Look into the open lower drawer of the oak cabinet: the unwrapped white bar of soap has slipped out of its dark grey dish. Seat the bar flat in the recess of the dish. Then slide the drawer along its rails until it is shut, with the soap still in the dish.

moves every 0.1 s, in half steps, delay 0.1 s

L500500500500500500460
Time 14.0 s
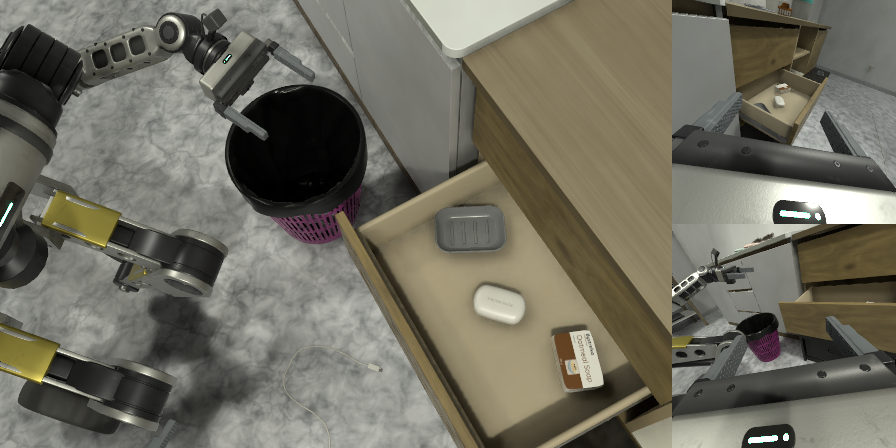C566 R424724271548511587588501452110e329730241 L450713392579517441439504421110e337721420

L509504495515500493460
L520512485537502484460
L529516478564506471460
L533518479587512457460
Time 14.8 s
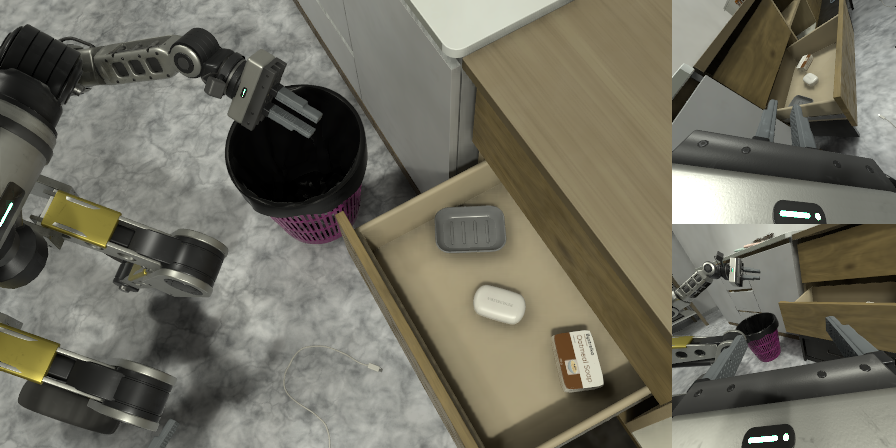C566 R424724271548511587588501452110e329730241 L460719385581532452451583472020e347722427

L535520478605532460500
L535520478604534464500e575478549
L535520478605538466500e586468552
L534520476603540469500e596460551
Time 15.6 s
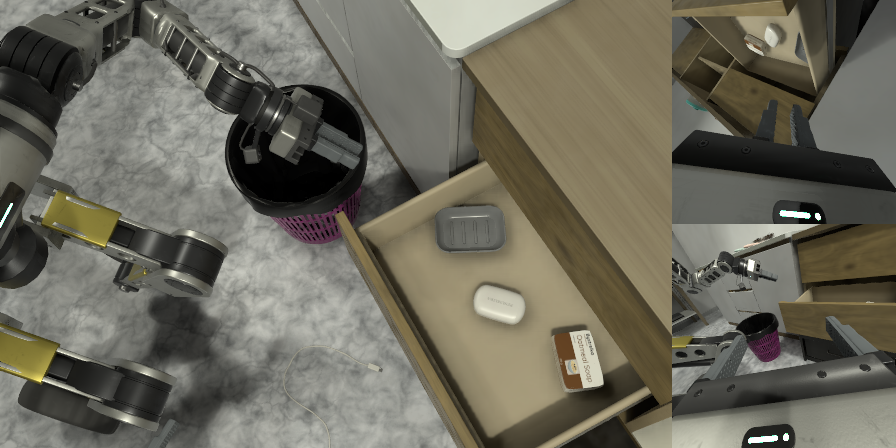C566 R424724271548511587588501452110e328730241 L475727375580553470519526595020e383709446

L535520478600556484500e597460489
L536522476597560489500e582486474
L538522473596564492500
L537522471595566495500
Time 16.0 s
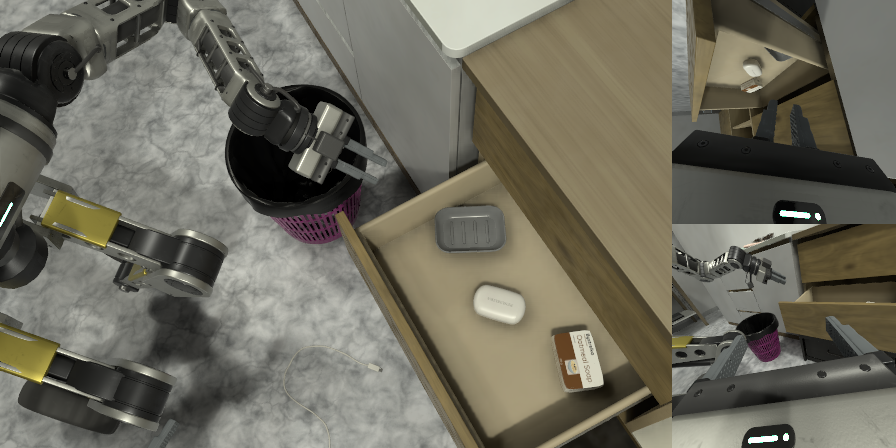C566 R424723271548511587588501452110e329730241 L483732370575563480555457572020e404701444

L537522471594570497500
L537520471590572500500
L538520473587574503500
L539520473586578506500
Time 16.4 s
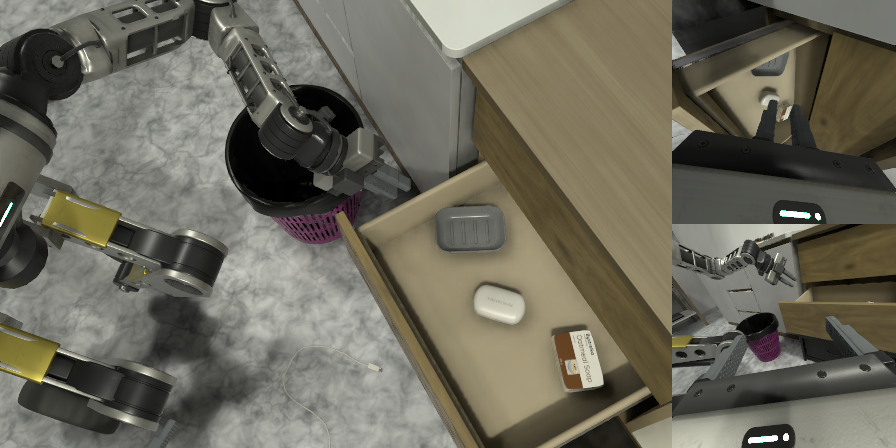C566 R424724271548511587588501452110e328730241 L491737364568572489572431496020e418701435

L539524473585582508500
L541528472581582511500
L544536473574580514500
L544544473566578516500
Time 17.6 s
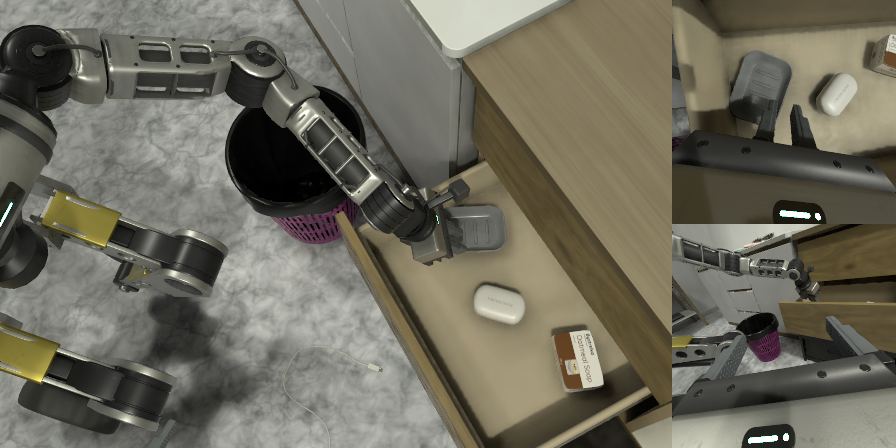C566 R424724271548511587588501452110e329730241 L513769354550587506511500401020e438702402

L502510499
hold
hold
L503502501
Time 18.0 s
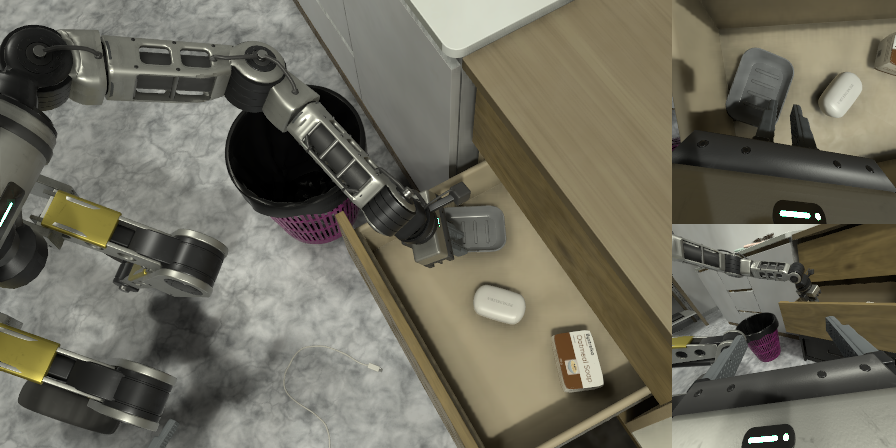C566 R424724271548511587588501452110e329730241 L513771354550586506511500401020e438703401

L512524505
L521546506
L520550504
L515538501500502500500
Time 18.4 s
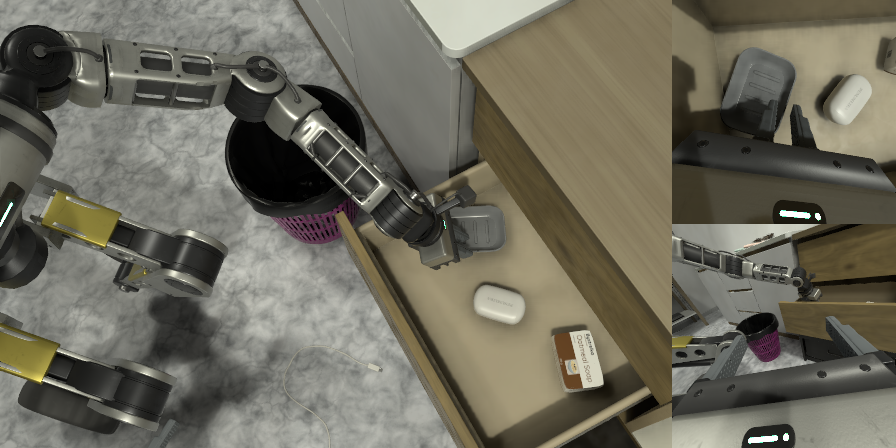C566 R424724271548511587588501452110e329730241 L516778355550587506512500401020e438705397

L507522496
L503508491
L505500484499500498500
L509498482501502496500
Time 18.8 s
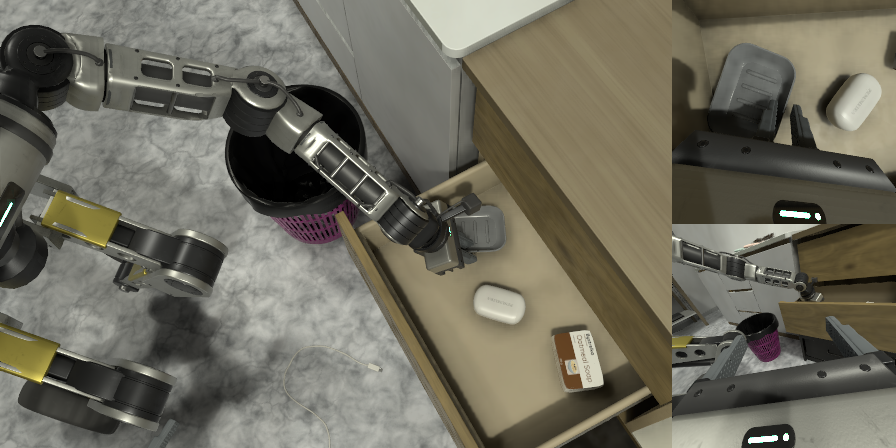C566 R424723271548511587588501452110e329730241 L518782353550587505511500401020e438707392

L512498479500502494500
L515498474500504494500
L515498474500504494500
L512500479500502494500
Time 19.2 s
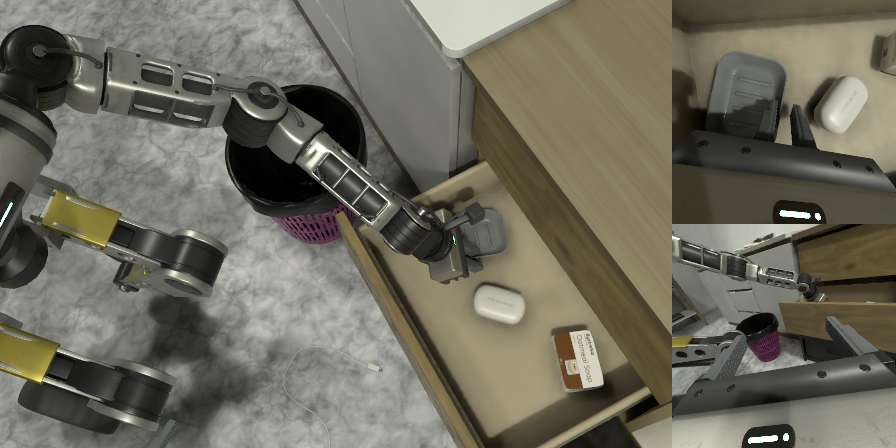C566 R424724271548511587588501452110e329730241 L520781349553584505509500400020e438707387

L508500487501502496500
L506502492
L503500495
L501500497
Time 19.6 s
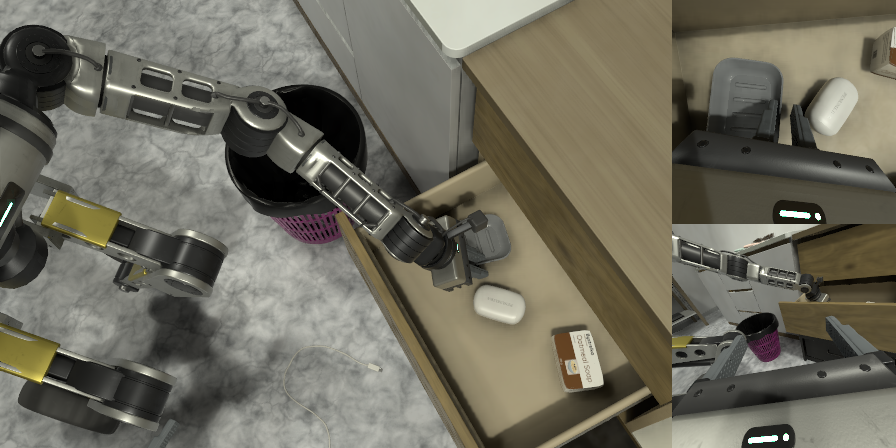C566 R424724271548511587588501452110e329730241 L522781346556583505508500400020e438706383

hold
hold
L499480503
L499460504499502498540
L499454496499508496540
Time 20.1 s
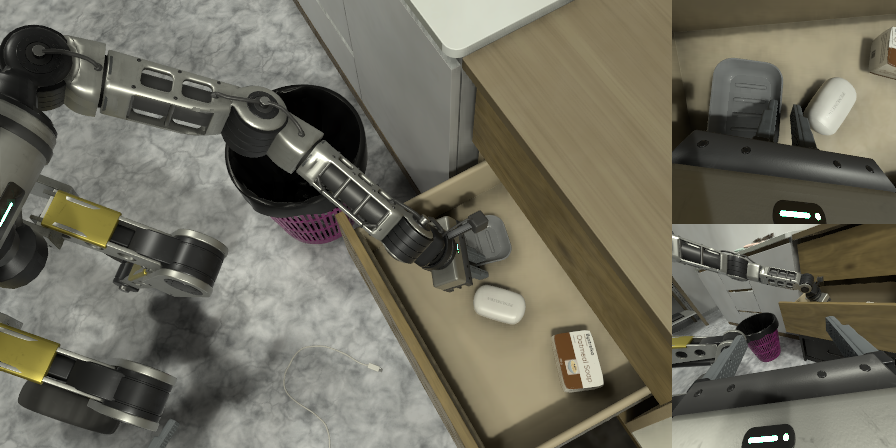C566 R424724271548511587588501452110e329730241 L522780346556583504507500400020e438706384

L497464484499516496538
L498476473499524496500
L498490469500526494500
L500496466500526494500
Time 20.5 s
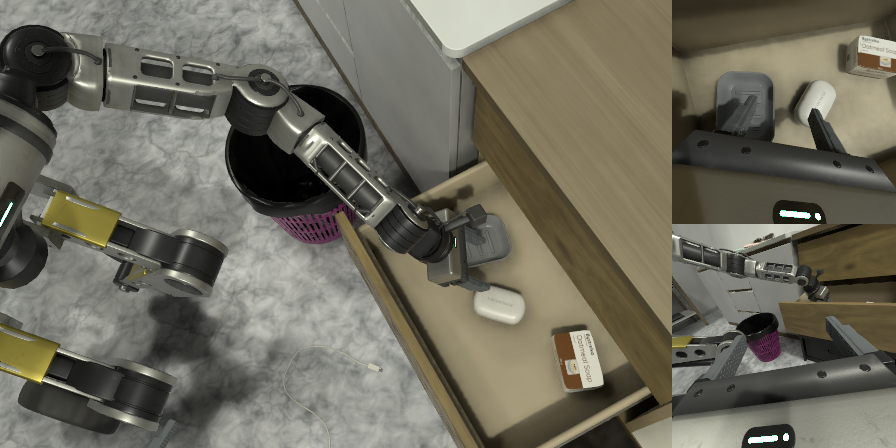C566 R424723271548511587588501452110e329730241 L522772343558581497497499400072e439704391

L500498466500528494500
L500496468498528494500
L498496469498524494500
L500498475498520494500
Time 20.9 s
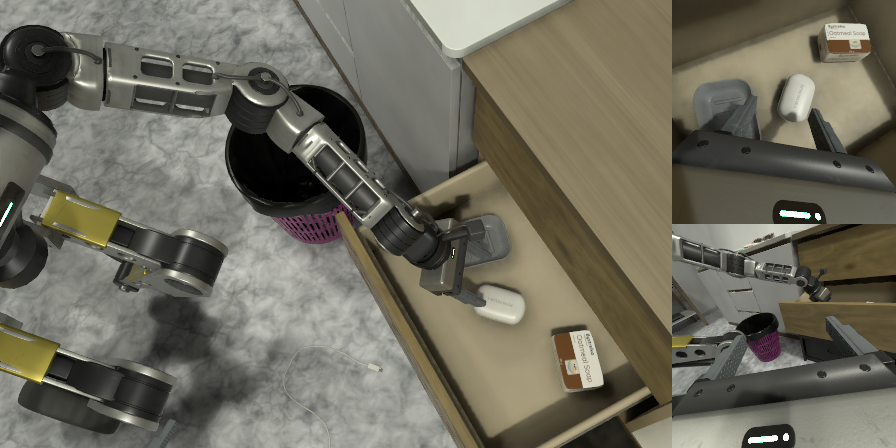C566 R424723271548511587588501452110e329730241 L521771336560579485477500403072e439704391

L500498481499514496500
L501500491499508498500
L500498494499504498500
L499500498500502500500
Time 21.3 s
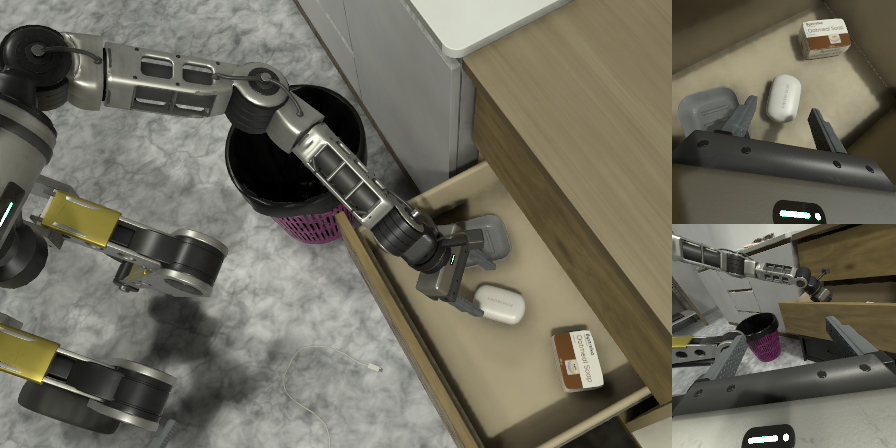C566 R424723271548511587588501452110e329730241 L521771332560577478466500406072e439704391

hold
hold
hold
L504516499
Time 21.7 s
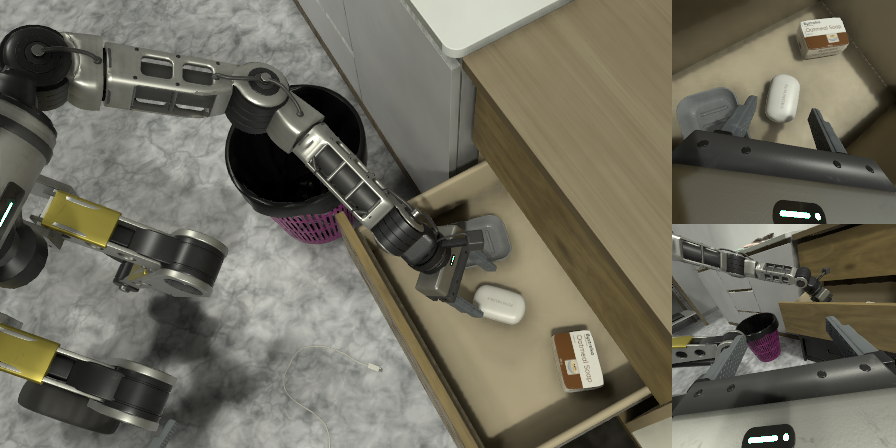C566 R424724271548511587588501452110e329730241 L521771332560577477465500406072e439704391

L508530498500500500497
L508540498
L508538498500502500497
L507538496
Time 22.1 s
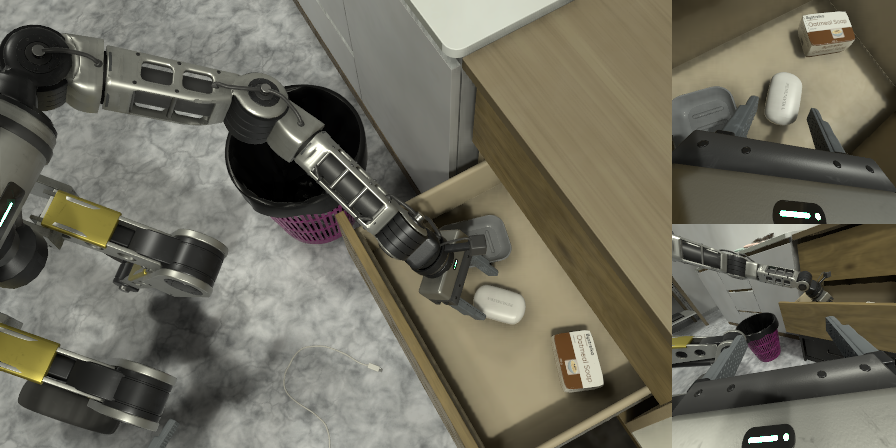C566 R424723271548511587588501452110e329730241 L523776332560577477465500406069e439705387

L508534498500500500497
L506522498
hold
hold
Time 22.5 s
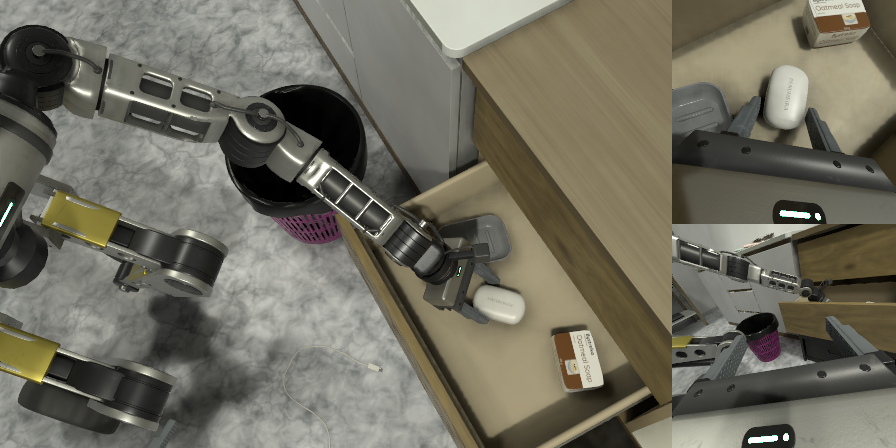C566 R424724271548511587588501452110e329730241 L524783331560577477465500406063e437707378

L500498500500500500497
hold
L500500500500500500497
hold
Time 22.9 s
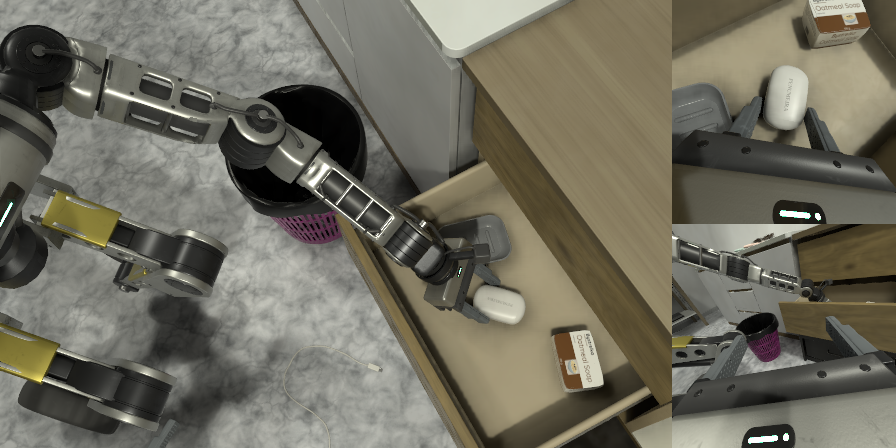C566 R424724271548511587588501452110e329730241 L524783331560577477465500407060e437707378

L500500500499500498497
hold
L500500500500500500497
hold
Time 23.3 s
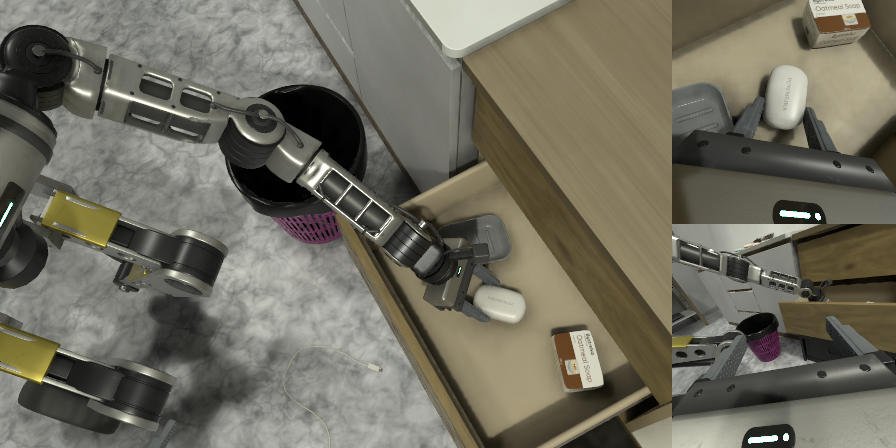C566 R424724271548511587588501452110e329730241 L524783331560576477465500406055e437707378

hold
hold
L499472503
L496444508501496502500
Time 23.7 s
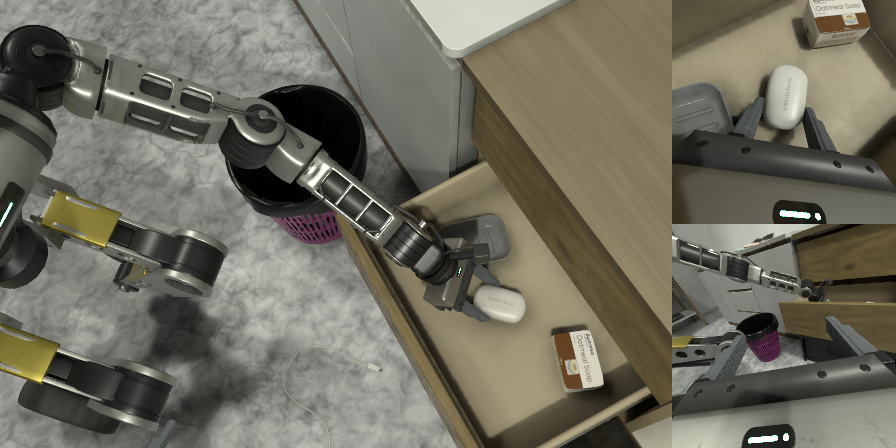C566 R424724271548511587588501452110e329730241 L524783331560577477465500406054e437707378

L494440527501482504500
L488456542502470506500
L486474553504464507500
L484488554504464507500
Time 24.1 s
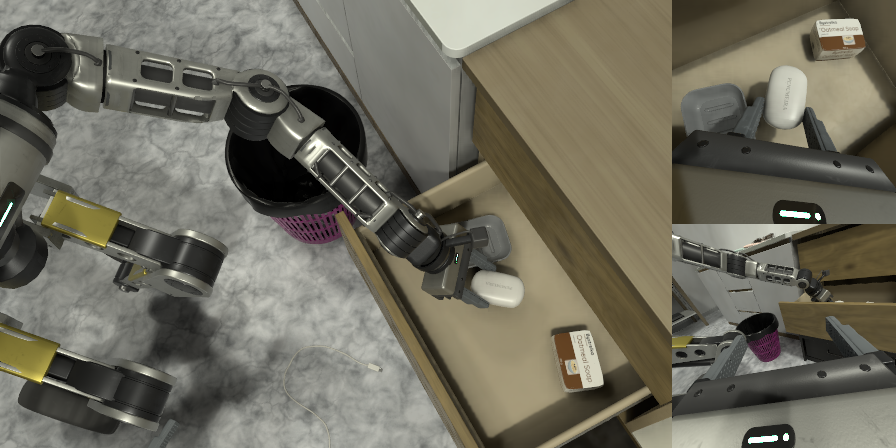C566 R424724271548511587588501452110e329730241 L522772336560578485476500403054e439704390

L482498554503464510500
L482500554503464510500
L482500554502462508500
L483502552502464508500
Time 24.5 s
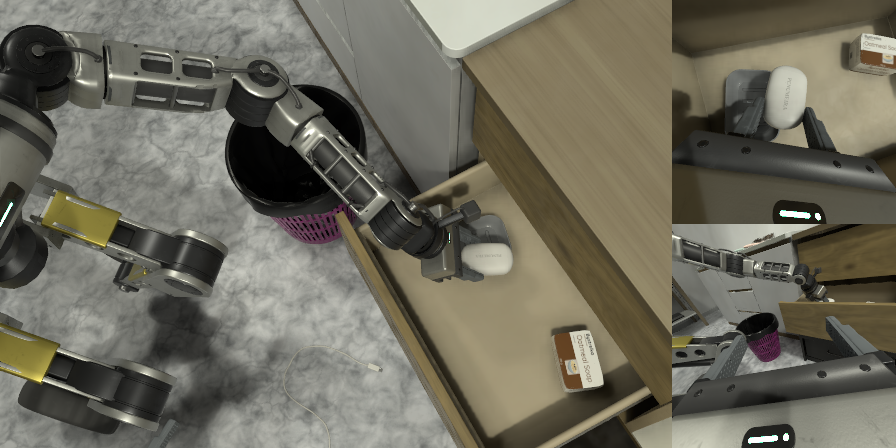C566 R424724271548511587588501452110e329730241 L519771348557582503503502400054e439704395

L486502540502472506500
L490500528501482504500
L495500516501490504500
L499500509501494502500
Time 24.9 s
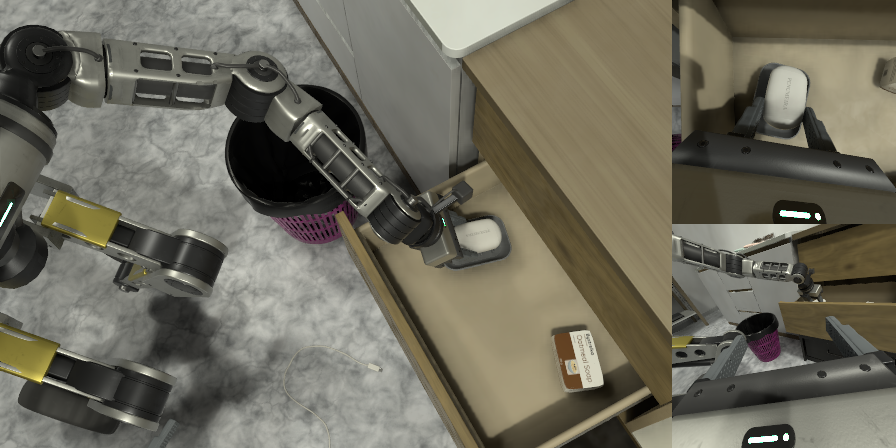C566 R424724271548511587588501452110e329730241 L516771356552584515523504403054e438704397

hold
hold
hold
L499524498
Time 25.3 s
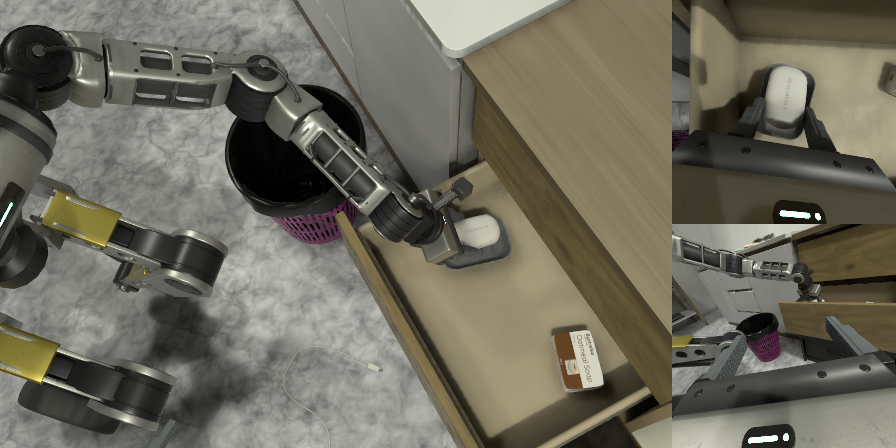C566 R424724271548511587588501452110e329730241 L516771358550585517526504403054e438704397

L499546498
L497546499
L497528499
L498516501
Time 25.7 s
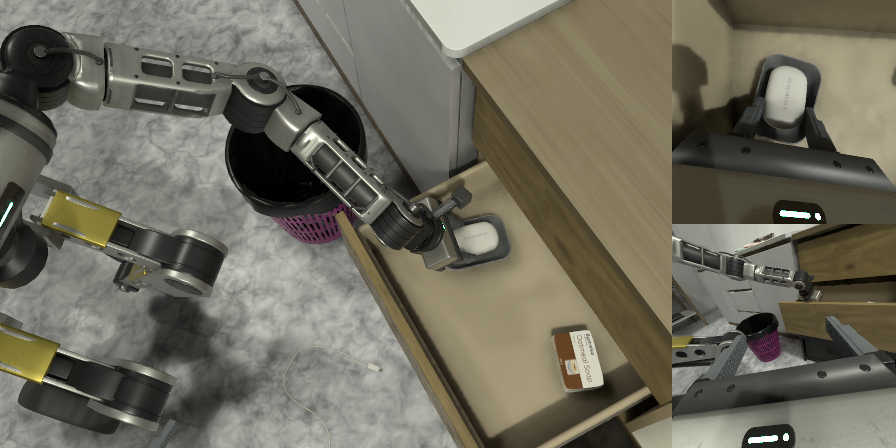C566 R424724271548511587588501452110e329730241 L516779357550585517526504403054e437706393

L497510499
hold
L499504498
hold
hold
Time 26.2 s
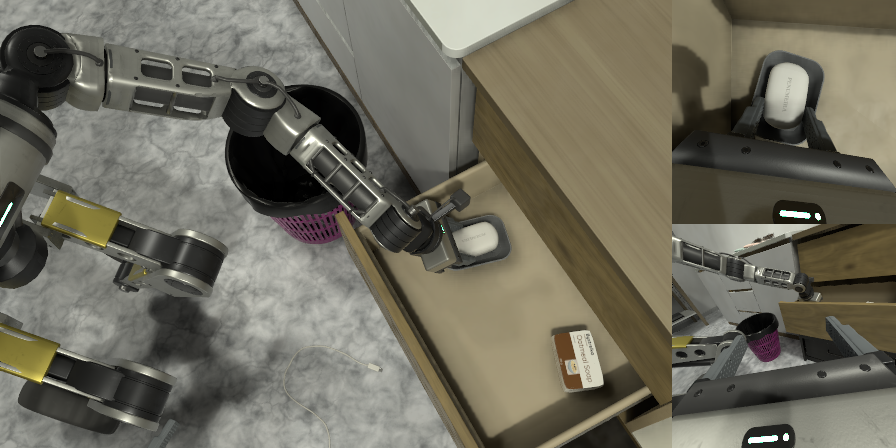C566 R424723271548511587588501452110e329730241 L515780357551584517526504403054e437707392

hold
L500502500501500502504
hold
L499492498
L499474498
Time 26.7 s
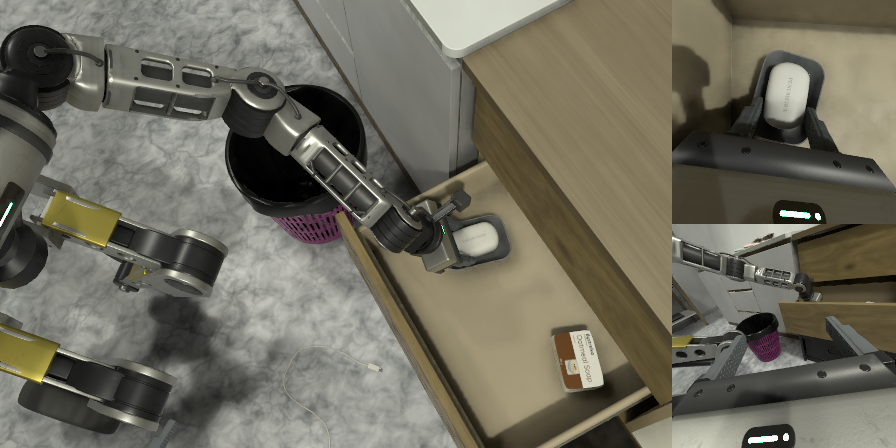C566 R424724271548511587588501452110e329730241 L515780357550585518526505404058e437707392

L497446497499500496500
L491428490499500492500e509474541
L481420479501500489540
L468420466502502487540
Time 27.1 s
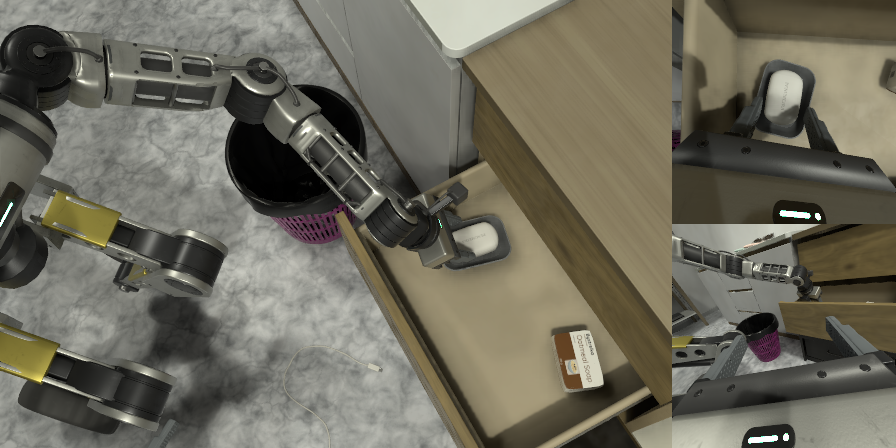C566 R424724271548511587588501452110e329730241 L514771356553583517526504403058e438704397

L459424457502502487540
L454430450500500487513
L451434446500500487500
L449436445501502489500
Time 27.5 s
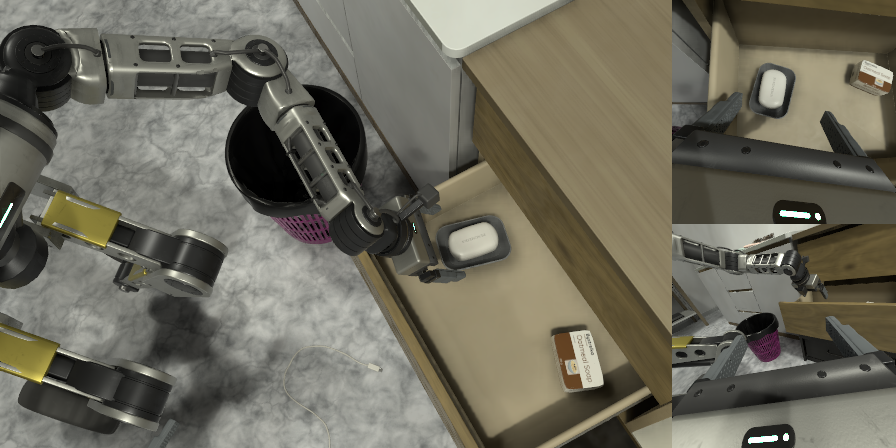C566 R424723271548511587588501452110e329730241 L506754348561578517525502403110e439701401

L454444450501502489500
L464454461501500491500
L477472476501500496500
L490488489
